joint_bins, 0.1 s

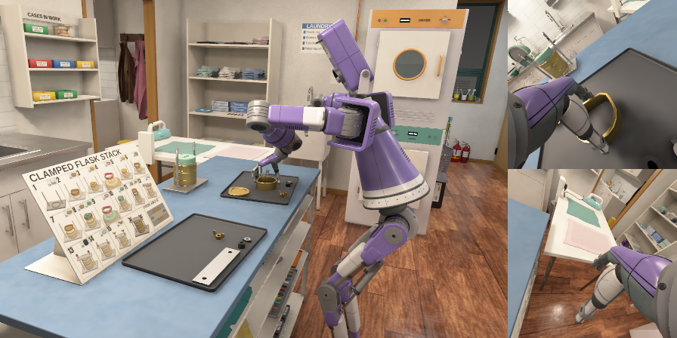R joints 100 85 -74 98 70 -60 35, 507 -482 168, 1 2 -100, 95 -30 1, 96, tips 15 -9 124, 24 103 125, 6 103 125, -10 40 66. L joints 118 28 -121 128 42 -85 127, 425 77 38, 0 0 -100, -96 -27 0, 92, tips 15 9 124, 24 -100 126, 6 -96 125, -10 -40 66. Torso joints 450. Base. Camera -267 1465 536, 46 -84 -28, -87 -49 4

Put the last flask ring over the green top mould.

128 128 128 128 128 128 128 255 128 128 128 128 128 128 128 128 128 128 128 128 128 128 128 128 128 128 128 231 128 124 129 128 130 129 128 127 128 128 128 128 128 128 128 128
